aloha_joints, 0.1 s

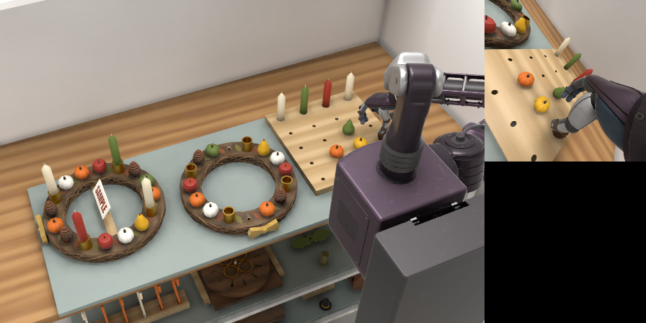R joints 76 78 -92 120 -120 44 -147, 450 -257 971, 0 1 -100, 93 36 1, 43, tips 13 11 104, 20 67 105, 6 67 105, -8 34 56, -18 33 50. Torso joints 721. Base. Camera -514 516 2074, 64 -27 -72, -40 -92 -1
[1.333, 1.358, -1.613, 2.099, -2.091, 0.774, -2.571, 0.54, 0.013, 0.011, 0.104, 0.020, 0.067, 0.105, 0.006, 0.067, 0.105, -0.008, 0.034, 0.056, -0.018, 0.033, 0.050, 0.721, 0.000, 0.000, 0.000]

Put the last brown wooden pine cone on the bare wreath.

[1.281, 1.391, -1.626, 2.012, -2.116, 0.703, -2.576, 0.54, 0.013, 0.011, 0.104, 0.020, 0.067, 0.105, 0.006, 0.067, 0.105, -0.008, 0.034, 0.055, -0.017, 0.033, 0.050, 0.721, 0.000, 0.000, 0.000]
